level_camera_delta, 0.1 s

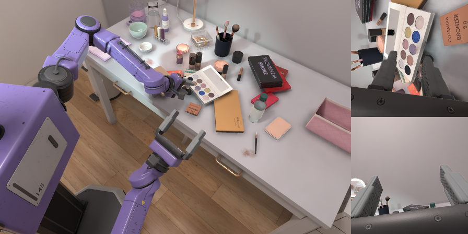R 36 564 392, 60 -49 63, 73 0 -69, 94. L 54 768 732, 65 60 46, -54 79 -28, 40. Camera 882, 0 80 59, 100 0 0

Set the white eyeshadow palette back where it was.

R500500500500500500500 L492482496497500505500
